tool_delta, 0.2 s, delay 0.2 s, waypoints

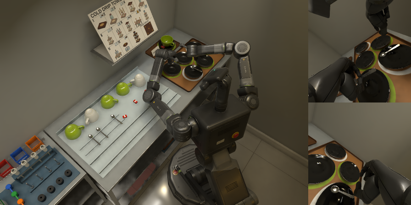R 336 1146 1229, 14 98 16, 65 -22 73, 7, tips 17 31 106, 18 63 108, 6 43 74, -10 40 66, -21 39 60. L 145 1185 1225, 13 98 14, -51 18 -84, 0, tips 17 -37 107, 19 -52 108, 7 -43 68, -10 -41 61, -22 -40 55. Base. Camera 1284, 0 81 58, 100 0 0

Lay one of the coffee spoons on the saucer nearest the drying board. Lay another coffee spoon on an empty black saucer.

R500501500501500501500t500499500i500500500m500500500r500500500l500500500 L490462514503500503501t501498498i501501498m500500501r501501500l500500501 B500499500
